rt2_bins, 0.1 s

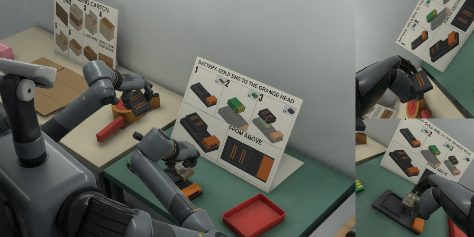R 511 55 79, 7 15 -99, 100 1 7, 39, tips 16 21 123, 26 76 124, 6 76 124, -13 41 57. L 560 320 174, 23 24 -94, -97 17 -19, 52, tips 17 -13 124, 27 -82 125, 6 -82 125, -14 -43 57. Camera -312 -972 1173, 51 64 -57, 76 -65 -5

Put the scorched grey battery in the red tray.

0 131 110 129 130 122 131 191 128 128 128 128 128 128 128 128 128 128 128 128 128 128 128 128 128 128 155 128 128 128 128 128 128 128 128 128 128 128 128
